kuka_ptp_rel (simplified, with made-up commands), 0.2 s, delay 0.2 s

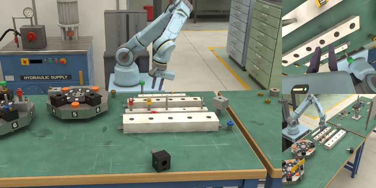R joints -75 46 -78 117 22 67 152, 459 127 105, 2 -21 -98, -22 -96 20, 21. Torso joints 481. Base. Camera 1800 0 655, -92 4 -40, 5 100 0

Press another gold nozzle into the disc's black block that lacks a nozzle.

PTP_REL {A1 -0.52, A2 0.21, A3 5.07, A4 -4.63, A5 -1.37, A6 5.90, A7 -1.30}
